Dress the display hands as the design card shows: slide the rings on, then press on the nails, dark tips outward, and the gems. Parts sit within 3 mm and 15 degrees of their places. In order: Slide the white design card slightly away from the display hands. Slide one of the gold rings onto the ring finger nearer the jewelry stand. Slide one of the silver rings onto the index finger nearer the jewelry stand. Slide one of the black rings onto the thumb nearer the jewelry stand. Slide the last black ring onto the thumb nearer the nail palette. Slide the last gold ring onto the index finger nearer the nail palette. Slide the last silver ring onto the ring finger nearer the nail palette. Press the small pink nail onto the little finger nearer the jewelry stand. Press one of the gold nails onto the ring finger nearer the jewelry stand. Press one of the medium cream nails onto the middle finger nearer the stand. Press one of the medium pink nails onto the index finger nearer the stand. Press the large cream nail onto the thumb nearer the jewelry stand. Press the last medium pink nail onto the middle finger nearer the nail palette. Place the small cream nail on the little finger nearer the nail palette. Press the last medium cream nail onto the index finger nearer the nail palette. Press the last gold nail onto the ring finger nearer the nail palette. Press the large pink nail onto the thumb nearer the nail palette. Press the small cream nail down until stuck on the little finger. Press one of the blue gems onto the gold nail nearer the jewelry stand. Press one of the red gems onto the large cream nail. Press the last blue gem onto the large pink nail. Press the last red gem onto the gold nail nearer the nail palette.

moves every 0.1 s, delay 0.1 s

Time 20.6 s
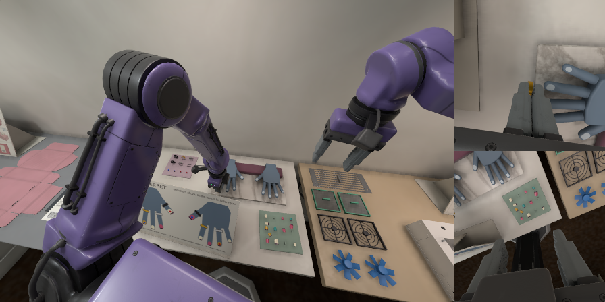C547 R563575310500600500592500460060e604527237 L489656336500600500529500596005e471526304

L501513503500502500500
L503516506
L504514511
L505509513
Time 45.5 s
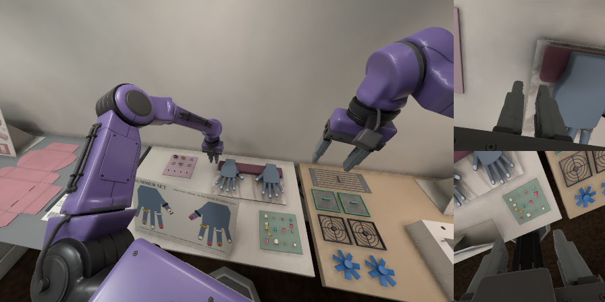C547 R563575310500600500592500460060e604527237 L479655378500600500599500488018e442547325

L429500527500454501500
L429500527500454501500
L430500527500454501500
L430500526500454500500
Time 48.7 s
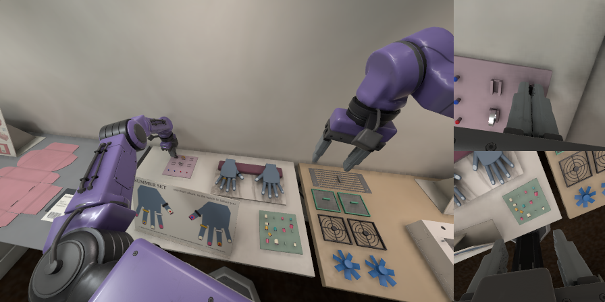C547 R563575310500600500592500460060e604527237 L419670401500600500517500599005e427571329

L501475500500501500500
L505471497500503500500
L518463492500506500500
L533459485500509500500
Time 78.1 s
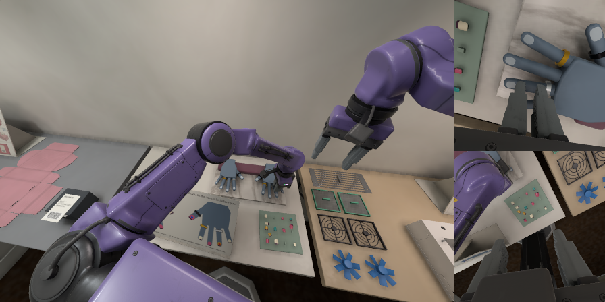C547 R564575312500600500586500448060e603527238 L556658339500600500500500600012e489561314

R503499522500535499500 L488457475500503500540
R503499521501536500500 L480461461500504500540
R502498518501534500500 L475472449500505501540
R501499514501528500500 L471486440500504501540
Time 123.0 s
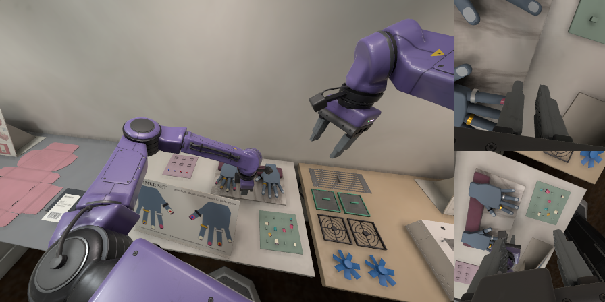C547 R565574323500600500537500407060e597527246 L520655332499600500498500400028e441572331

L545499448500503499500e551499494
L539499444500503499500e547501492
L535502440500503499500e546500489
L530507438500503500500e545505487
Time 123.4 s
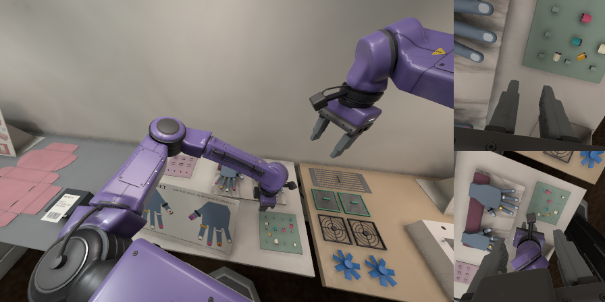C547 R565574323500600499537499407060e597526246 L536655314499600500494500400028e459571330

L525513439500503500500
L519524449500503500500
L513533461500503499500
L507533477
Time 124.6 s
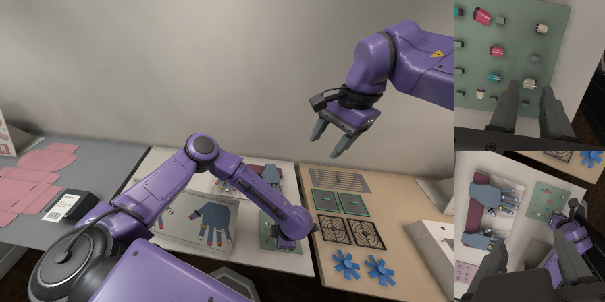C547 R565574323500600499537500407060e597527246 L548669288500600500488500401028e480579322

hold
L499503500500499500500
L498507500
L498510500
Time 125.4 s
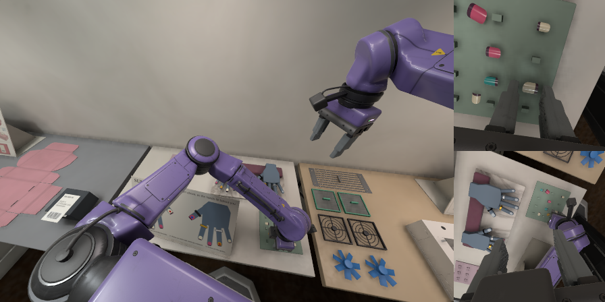C547 R565574323500600499537500407060e597526246 L547673288500600500489500401028e480582322

hold
hold
hold
L500500500500500500485
hold
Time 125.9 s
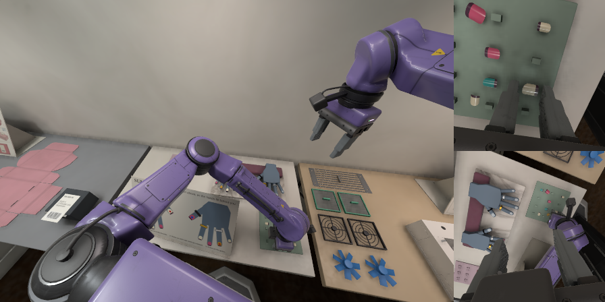C547 R565574323500600499537500407060e597526246 L547673288500600500489500401028e479582322

hold
hold
L500500500500500500494
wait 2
L500494500
L500488500
L499479501500498500500e496489503
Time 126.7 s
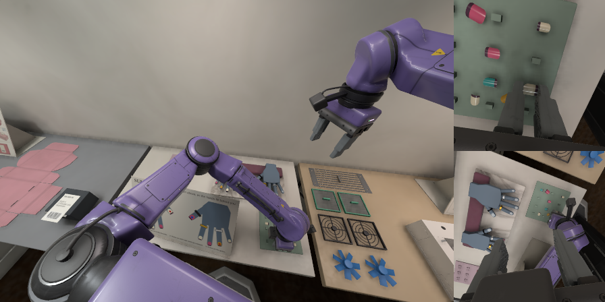C547 R565574323500600499537500407060e597526246 L547673288500600500489500401017e479582322

L497473504501495500500e494485504
L492463517503491500500
L485458533505487500500
L477464550505484500500
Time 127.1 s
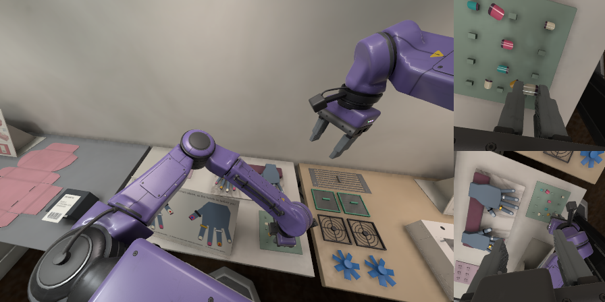C547 R565575323500600500537500407060e597527246 L546663291501600502495502400017e477577324

L472477560505483501500e461477513
L469490567506482501500e460488512
L468497568506482502500e461495510
L468499569506483502500
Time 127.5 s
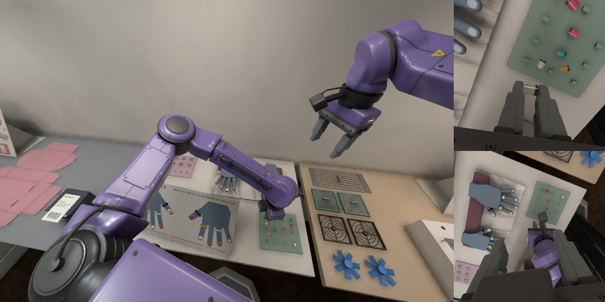C547 R565574323500600499537500407060e597527246 L537655311499600509516509402017e465567328

L468500569506483502500
L468500569506483502500
L468501568506483502500e475500503
L470502564506483503500e482502502
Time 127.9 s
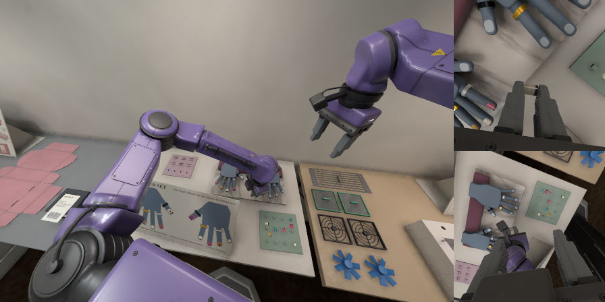C547 R565574323500600500537500407060e597527246 L525655335495599515535516408017e453566330

L473504557506483503500e488503501
L481506542505486503500e497505501
L488507527503491502500e500506501
L495506512502496501500e500502500
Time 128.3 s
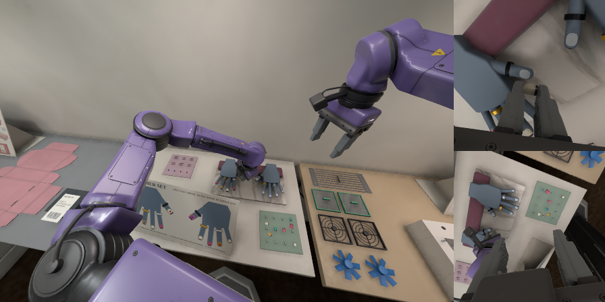C547 R565574323500600499537499407060e597527246 L517656354488598519551522417017e448567331

L498503504501498500500e501501500
hold
hold
hold
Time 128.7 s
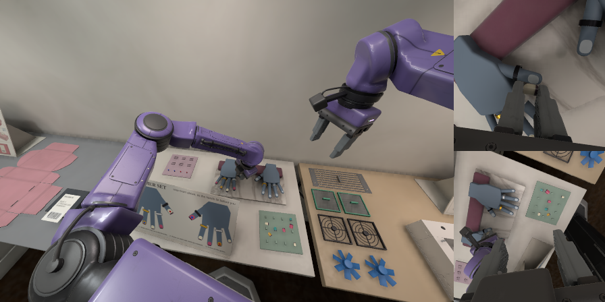C547 R565574323500600499537500407060e597527246 L516657356487597519554523419017e448568331

L501504501500501500500
L503508502
L504512502
L503512501
L502509501
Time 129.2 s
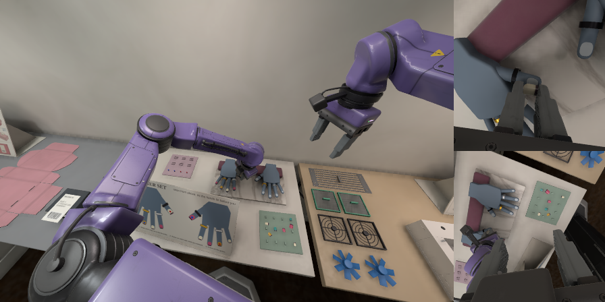C547 R565574323500600499537500407060e597527246 L517660356487597519553523418017e449569331

L500505500
L500502500
hold
hold
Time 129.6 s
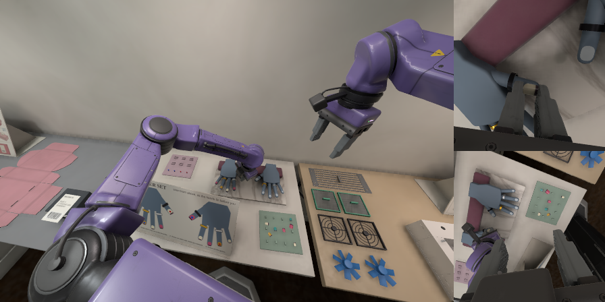C547 R565574323500600499537500407060e597527246 L517662356488597520553523418017e450571331

L500500500500500500510
L500500500500500500504
hold
L500496499
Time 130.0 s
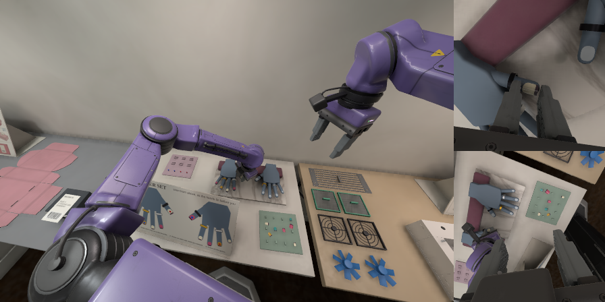C547 R565574323500600499537500407060e597527246 L517662356488597520553523418021e450571331

L500493499499500500500
L503493500494500496500
L505496500489500492500
L504500501485500490500
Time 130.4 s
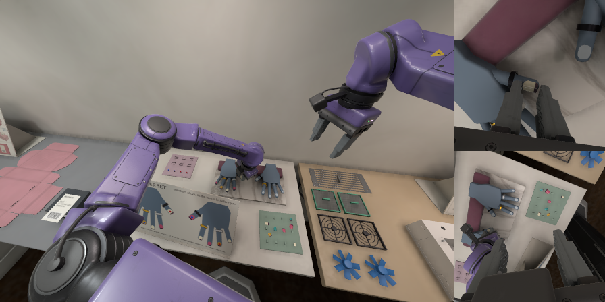C547 R565574323500600500537500407060e597527246 L517660356490598516553519418021e450570331

L502501501485500490479
L500502500490500493500
L500502500
L501503499499500499500
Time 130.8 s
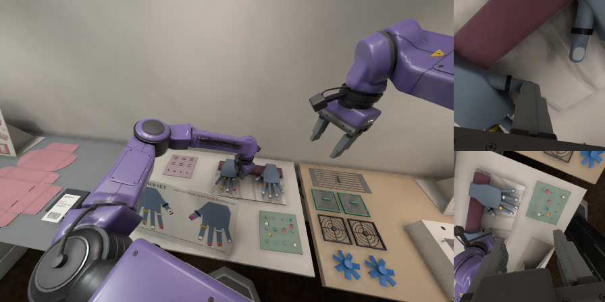C547 R565574323500600499537499407060e597527246 L518661356500600501554501416000e445573331

L501504500
L500506500
L499507500
L499506500
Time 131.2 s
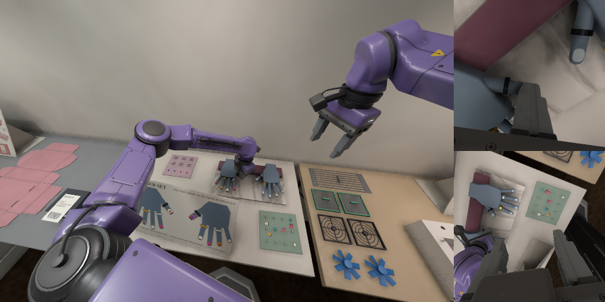C547 R565574323500600500537500407060e597527246 L518662357500600501554500416000e445574332

hold
hold
hold
hold
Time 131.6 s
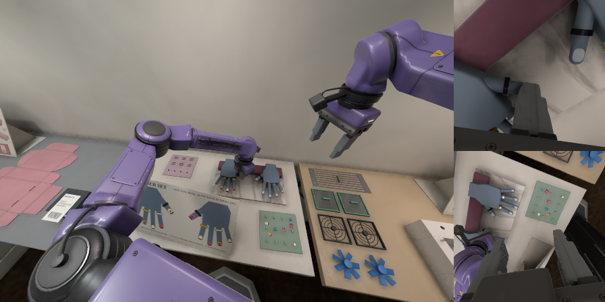C547 R565574323500600500537500407060e597527246 L519662357501600501554500416000e445574332

hold
hold
L499506500
L499503500e498504500
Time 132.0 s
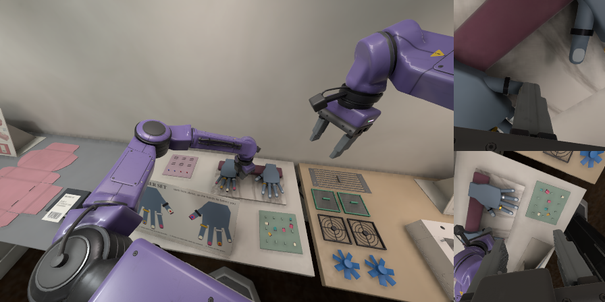C547 R565574323500600500537500407060e597527246 L519662357500600501554500416000e445574332

L499497500
L501490497499501500500
L505484492499503500500
L514482479500507500500
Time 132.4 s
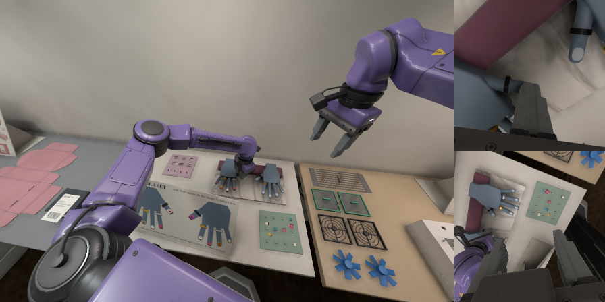C547 R565574323500600499537499407060e597526245 L518660356500600500554500416000e444574331

L525484462500511500500
L535489449500515501525e523493498
L540494442500517500500e530499498
L540498441500518500500
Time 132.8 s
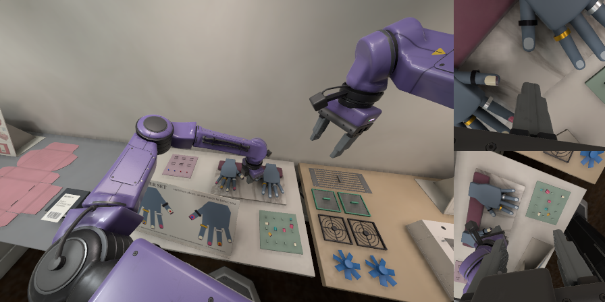C547 R565574323500600499537500407060e597526246 L527655344500600500542500409012e448570331

L540500441500517500500
L539501441500517500500
L540500441500517500500e542504489
L540503441500517500500
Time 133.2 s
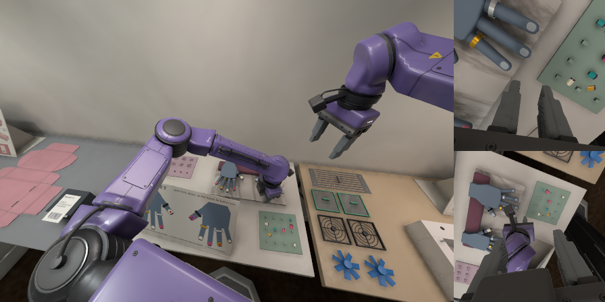C547 R565575323500600499537499407060e597527246 L541656323500600501522501403025e461571329

L539509442499517500500
L535519449499517500500
L528530459499517499500e534525483
L518534473500515499500e523528487
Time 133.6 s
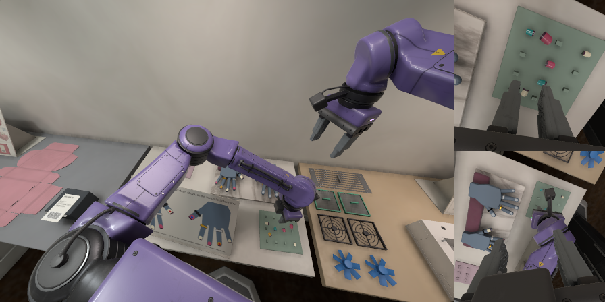C547 R565574323500600499537499407060e597526246 L554659304499600500502500400025e476573324

L509530486500512499500
L503520495500507499500
hold
hold
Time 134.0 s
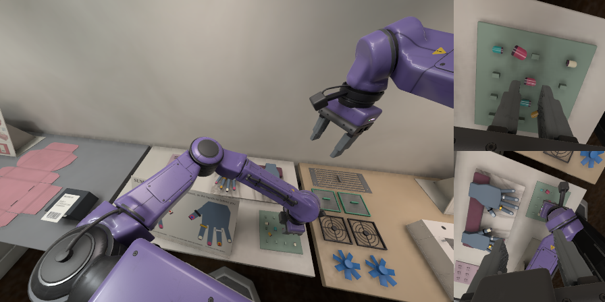C547 R565574323500600499537500407060e596526246 L558668298500600500489500401025e483581320

L500500501
hold
hold
L500504501
L500507501501501500500
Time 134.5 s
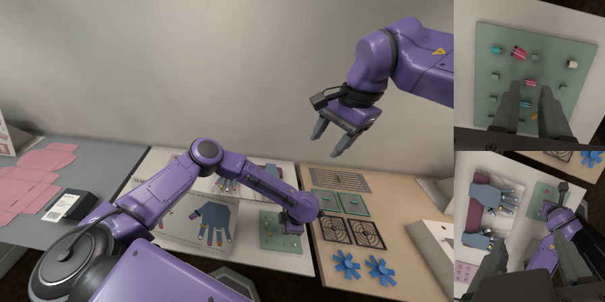C547 R565574323500600499537500407060e597526246 L558668299500600500488500401025e483582320

L500511500
L501511500
L500510499
L500507500
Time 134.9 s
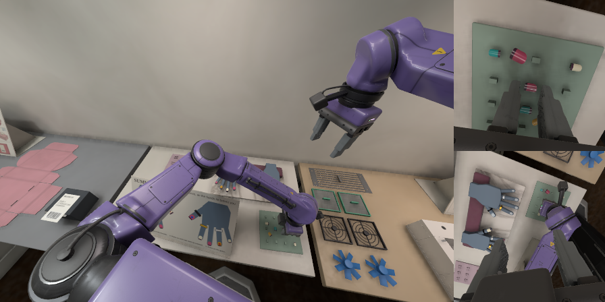C547 R565574323500600499537500407060e597526246 L558672299500600501488501401025e483583319

hold
hold
hold
L500500500500500500486
hold
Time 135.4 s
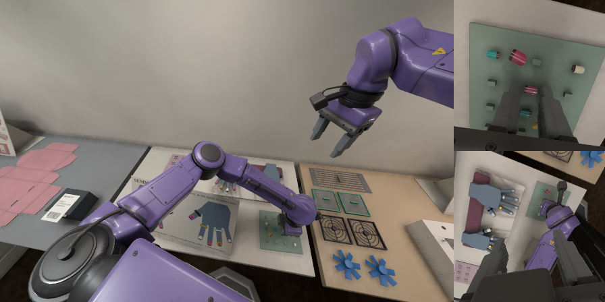C547 R565574323500600499537500407060e597526246 L558673299500600501487501401025e484584319

hold
hold
L500500500500500500496
L500500500500500500505
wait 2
L500495500
L499490500500499500500
L500486500500494500500
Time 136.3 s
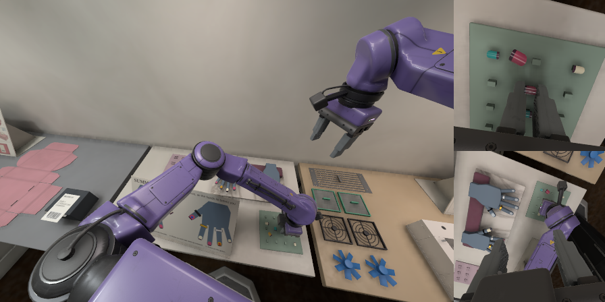C547 R565574323500600499537500407060e597526246 L558673299500600501487501401014e484584319

L499486500499486501500e497492502
L499483501498472501500
L499479504498459500500
Re500501500 L499476507498450499500e495476504
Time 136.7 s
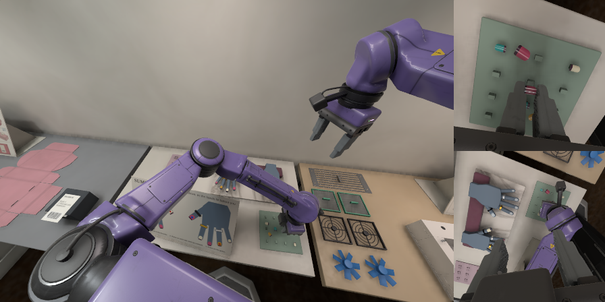C547 R565574323500600499537500407060e597527246 L558669299500600500502500400014e483581320

L498476510498447499500e494475504
L497478513498447499500e492476504
L496480517498446499500e490476504
L495484520498446498500e489477504
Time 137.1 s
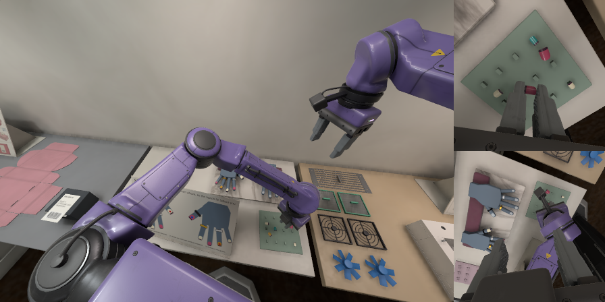C547 R565574323500600499537500407060e597527246 L557660302502600498559497419014e481572321

L495488523498446498500e489478503
L494492525499447498500e491481502
L494494525499447498500e494481500
L494497526500447498500e495482499
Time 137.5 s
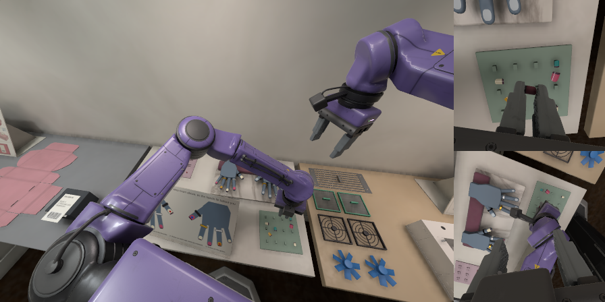C547 R565574323500600499537500407060e597527246 L555656309506600498596494471014e477565322

L494499526501447498500e497482497
L494500526501447498500e500484496
L494501526501446498500e503484494
L495501527502446498500e506485492
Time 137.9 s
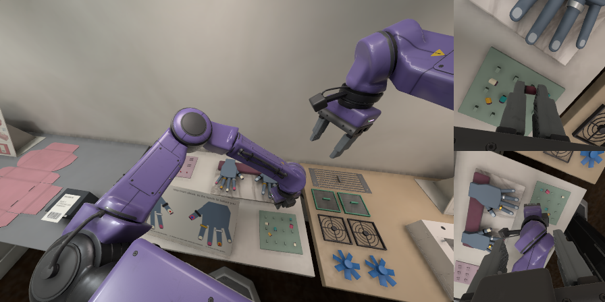C547 R565574323500600499537500407060e597527246 L553655318508600503594491533014e476559322

L495503526502446498500
L495504524502447498500
L495506520502449499500
L497506514502459499500
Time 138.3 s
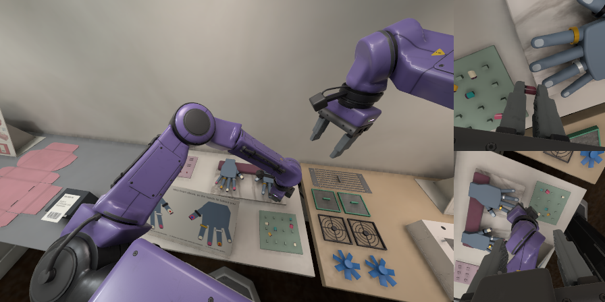C547 R565574323500600499537499407060e597527246 L551656327507599509554489583014e479554319

L498506508502471500500
L499503504501484500500
Le502502500
L500500500
